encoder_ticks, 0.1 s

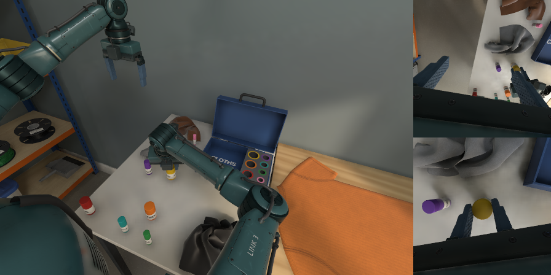R joints 70 13 -78 93 55 -86 51, 494 33 61, 31 14 -94, 41 -91 0, 33. L joints 103 21 -71 44 82 -115 24, 595 229 309, 0 0 -100, 0 -100 0, 110. Torso joints 364. Base. Camera 78 -235 605, 73 24 -64, 35 -93 5
2848,2200,1165,3108,2678,1074,2632,33,3222,2285,1236,2554,2980,738,2320,110,364,0,0,2048

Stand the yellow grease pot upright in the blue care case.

2867,2199,1181,3115,2696,1051,2632,29,3222,2285,1236,2555,2980,738,2320,110,364,0,0,2048
